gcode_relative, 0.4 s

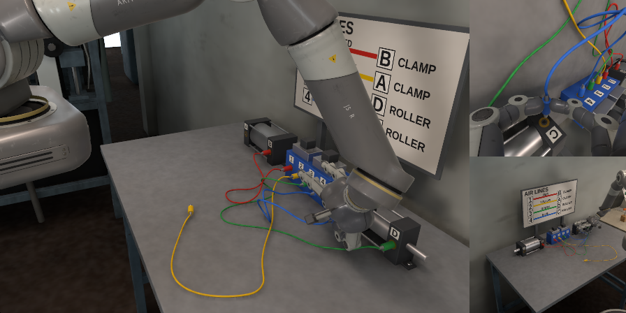R 626 -228 51, 37 56 -74, 17 74 65, 7, tips 0 -18 157, 30 122 159, 0 12 160, -30 126 155. Base. Camera 0 -684 560, 54 72 -43, 80 -60 0

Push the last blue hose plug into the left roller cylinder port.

G91 G1 X6.3 Y-3.2 Z-5.2 A0.0 B0.0 C0.0 S0.0
